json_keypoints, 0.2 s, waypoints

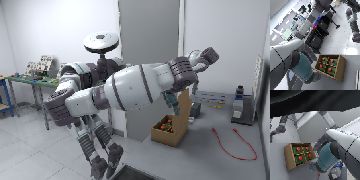R 745 -178 1121, 8 37 -93, -70 69 21, 43, tips 21 26 154, 30 89 154, 6 89 155. L 739 81 1134, 9 -37 -93, 68 70 -22, 43, tips 21 -26 153, 30 -89 155, 5 -89 155. Base. Camera 997 -856 1403, -54 80 -26, 83 55 -5
{"right": {"points": [735.5, -222.1, 1232.4, 767.2, -199.5, 1114.7, 723.6, -156.4, 1127.9], "thumb": [21.2, 26.2, 153.7], "index": [30.0, 89.2, 154.4], "middle": [5.9, 89.5, 154.6]}, "left": {"points": [728.5, 125.6, 1245.2, 760.1, 103.4, 1127.4, 717.7, 59.2, 1141.1], "thumb": [21.3, -26.0, 153.3], "index": [30.3, -89.1, 154.8], "middle": [5.4, -89.4, 154.8]}, "base": [0.0, 0.0, 0.000]}

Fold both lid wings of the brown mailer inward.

{"right": {"points": [735.5, -222.7, 1232.4, 767.2, -200.1, 1114.7, 723.5, -156.9, 1128.0], "thumb": [21.2, 25.8, 153.2], "index": [29.9, 88.7, 154.3], "middle": [6.0, 89.4, 154.6]}, "left": {"points": [735.5, 119.7, 1235.0, 767.6, 97.3, 1117.3, 724.4, 53.2, 1130.8], "thumb": [21.3, -26.2, 153.3], "index": [30.3, -89.1, 154.7], "middle": [5.4, -89.4, 154.7]}, "base": [0.1, -0.1, 0.000]}
